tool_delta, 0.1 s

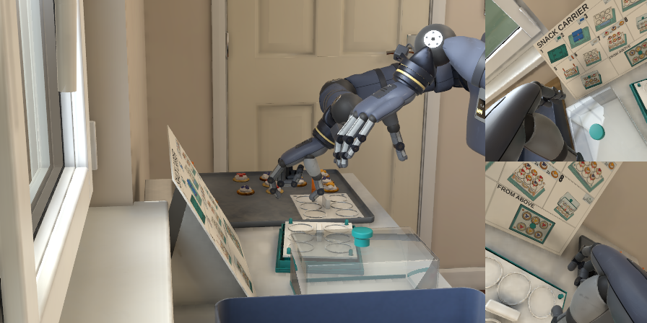R 112 527 1677, -3 100 -1, -99 -3 12, 39, tips 15 9 116, 15 83 116, 6 43 75, -10 40 66, -22 39 60. L 226 359 1381, 0 100 0, 97 0 22, 96, tips 15 12 123, 21 -106 124, 4 -106 125, -13 -107 122, -28 -104 102. Base. Camera 1411, 0 26 97, 100 0 0

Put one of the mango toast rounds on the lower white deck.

R460537501500500502495t500506495i500496497m500500499l500500500 L500500500 B500500500
